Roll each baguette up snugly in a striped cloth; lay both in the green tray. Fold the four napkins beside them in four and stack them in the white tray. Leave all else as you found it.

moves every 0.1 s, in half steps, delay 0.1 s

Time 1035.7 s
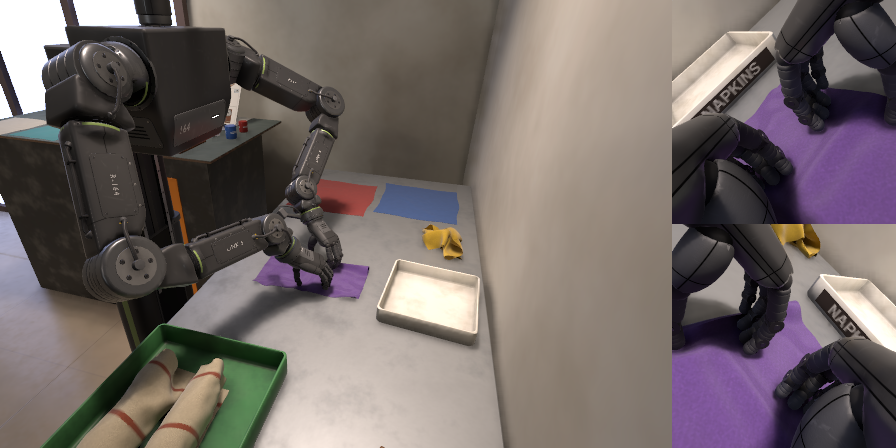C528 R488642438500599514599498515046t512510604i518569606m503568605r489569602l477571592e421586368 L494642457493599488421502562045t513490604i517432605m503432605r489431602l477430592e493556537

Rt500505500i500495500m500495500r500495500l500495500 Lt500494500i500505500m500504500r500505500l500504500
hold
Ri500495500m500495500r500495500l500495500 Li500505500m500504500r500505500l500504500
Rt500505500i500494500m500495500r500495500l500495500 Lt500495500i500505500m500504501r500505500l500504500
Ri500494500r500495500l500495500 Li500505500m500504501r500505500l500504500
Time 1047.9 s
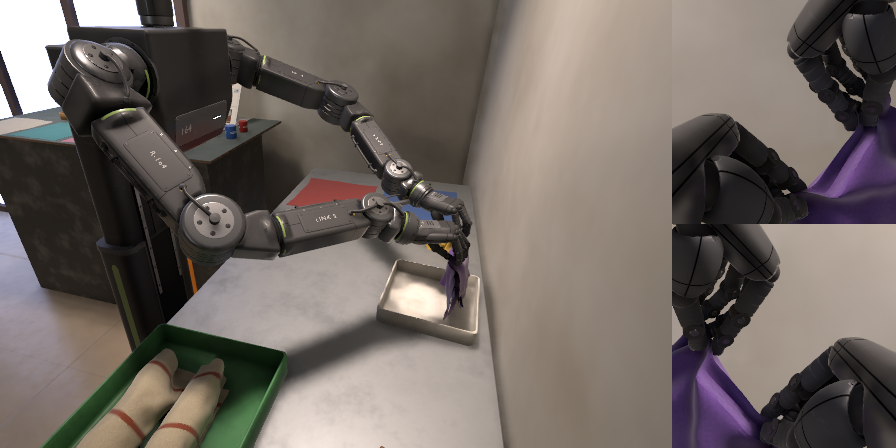C528 R564604410555583494583445503000t514534604i520544606m504545604r490538601l477540592e452572377 L571604429546583467440556558000t514466604i520455606m503456604r490463601l476460592e502548515

R519512495 L520512498498500496500
R522516494498502496500 L523516497499498495500
R519520495498500496500 L520520498
R516524496 L515524497
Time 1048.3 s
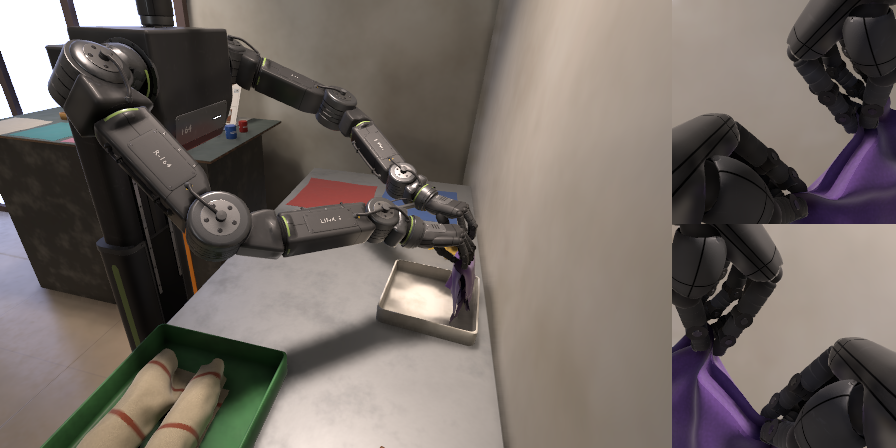C528 R567605409557582493582443504000t514534604i520544606m504545604r490538601l477540592e454572381 L574605428547582466441557557000t514466604i520455606m503456604r490463601l476460592e500552512

R506528497499500497500 L507528500
R498528499 L499530502501500498500
R489528503500500500500 L490528506
R484524504 L483524509500500500500
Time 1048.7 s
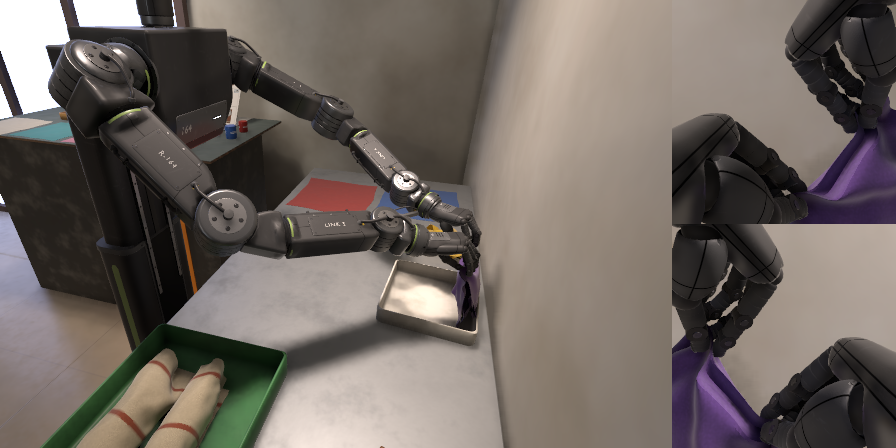C528 R570610409558581493581442504000t514534604i520544606m504545604r490538601l477540592e455573385 L577610427548581467442558557000t514466604i520455606m503456604r490463601l476460592e498557508

R476520509501500503500 L477520512
R471516511 L472516512501500503500
R468514511501500503500 L469512514
R466512510501500503500e484508488 L467510513502500504500
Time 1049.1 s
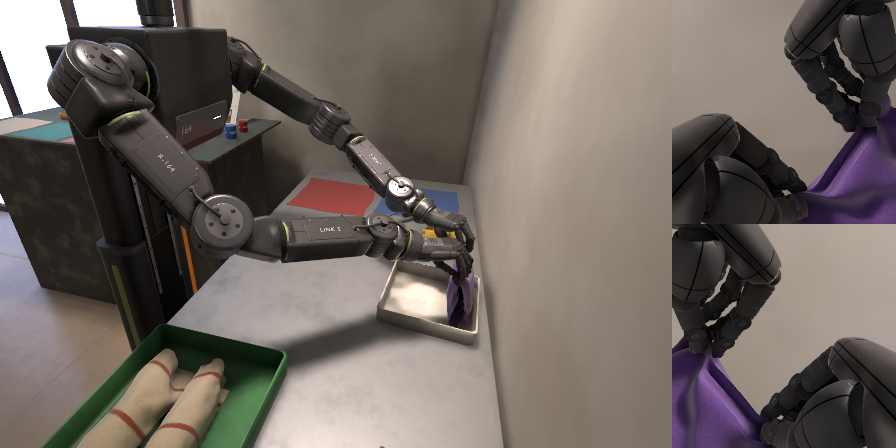C528 R567613410557582493582443504000t514534604i520544606m504545604r490538601l477540592e453576386 L574614429548581467442558557000t514466604i520455606m503456604r490463601l476460592e496560510

R470510508501500503500 L470510512
R474508508 L475508511
R481506505 L481506509
R486504504 L486504508
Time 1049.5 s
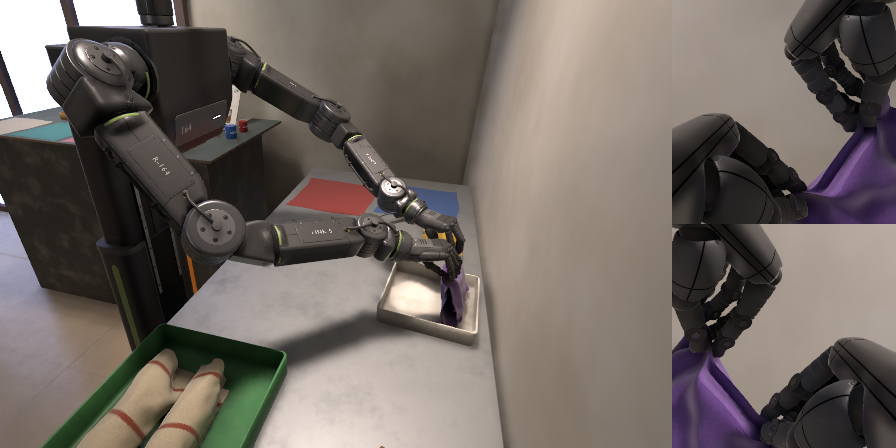C528 R562615412556582493583444503000t514534604i520544606m504545604r490538601l477540592e450577384 L569615430547582467441556558000t514466604i520455606m503456604r490463601l476460592e496560514

R490502501 Le504494500
hold
hold
L497498501502500501500
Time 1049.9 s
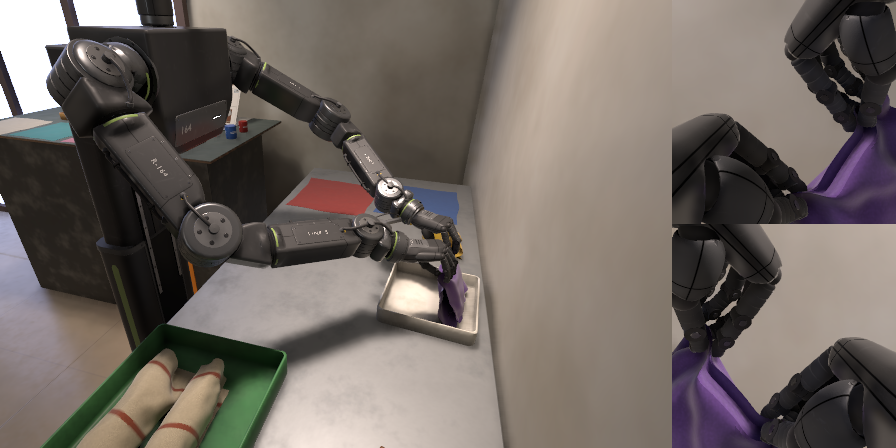C528 R561616412556583494583444503000t514534604i520544606m504545604r490538601l477540592e449578383 L568616431546582467441556558000t514466604i520455606m503456604r490463601l476460592e497559515

hold
hold
hold
L496500502500500500500
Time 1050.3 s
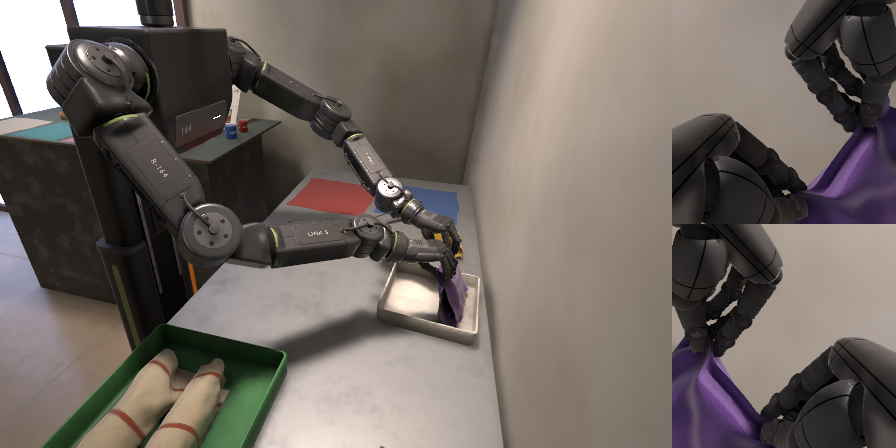C528 R560616412556583494583444503000t514534604i520544606m504545604r490538601l477540592e449578383 L568616431546583468440556558000t514466604i520455606m503456604r490463601l476460592e497559515

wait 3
L499498502
Re505500496 L499496502e502504501
R498496499e506508490 Le507504504
Re506516485 Le511506509
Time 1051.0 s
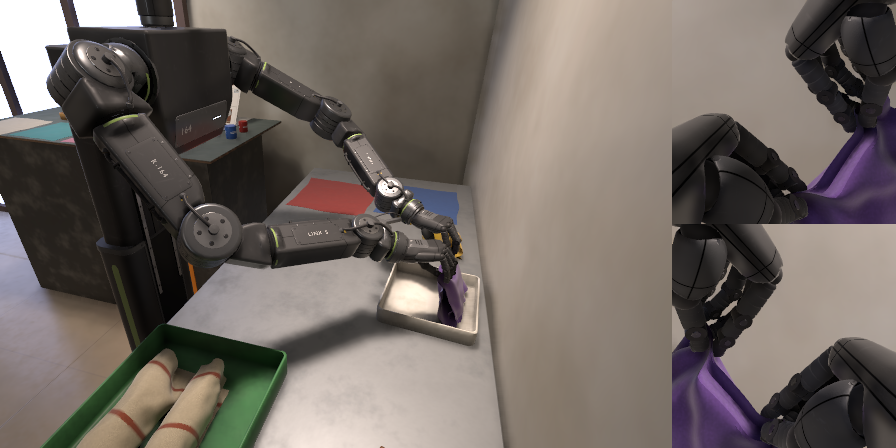C528 R560616412556583494583444503000t514534604i520544606m504545604r490538601l477540592e449578383 L568616431546583468440556558000t514466604i520455606m503456604r490463601l476460592e497559515

R498496499e507522483 Le513506510
Re507526481 Le514508511
Re507528481 Le516508512
Re508530482 Le514510511
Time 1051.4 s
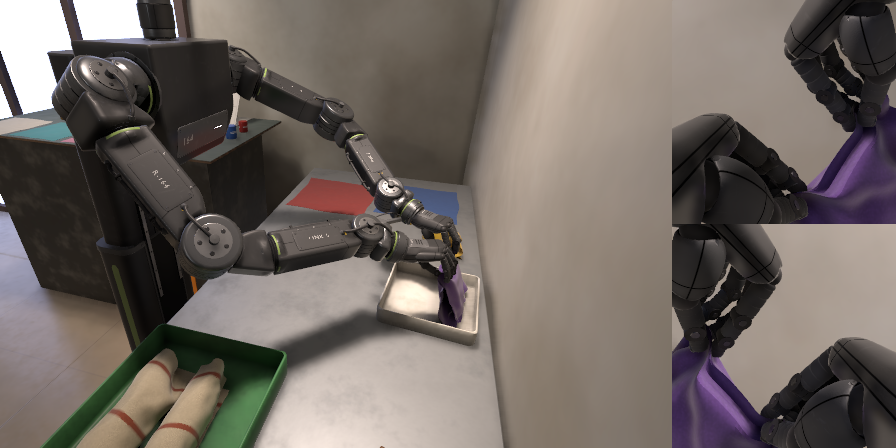C528 R561616412556583493583444503000t514534604i520544606m504545604r490538601l477540592e450582380 L568616431546583468440556558000t514466604i520455606m503456604r490463601l476460592e499560517

Re508528482 Le514508511
Re509526484 Le511508509
R497500498e507522488 L496500502e509508505
Re507516492 Le505506503
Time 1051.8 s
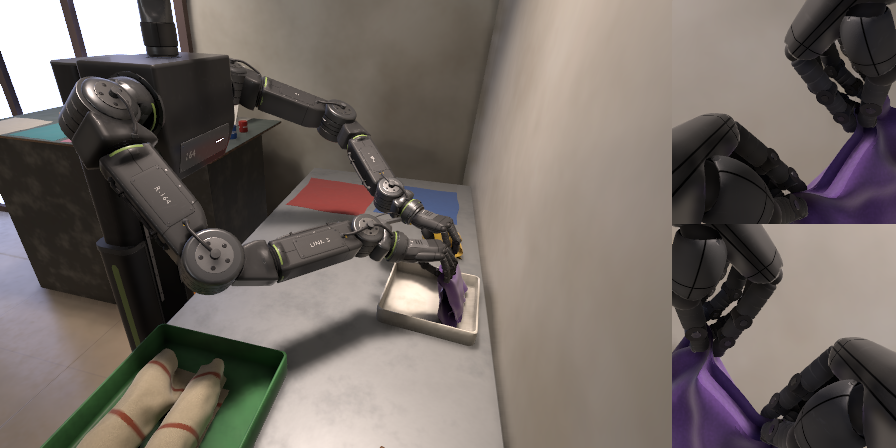C528 R561616412556583493583444503000t514534604i520544606m504545604r490538601l477540592e451587377 L568616431546583468440556558000t514466604i520455606m503456604r490463601l476460592e501561519

hold
hold
L499498502
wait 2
R498496499 L501496503
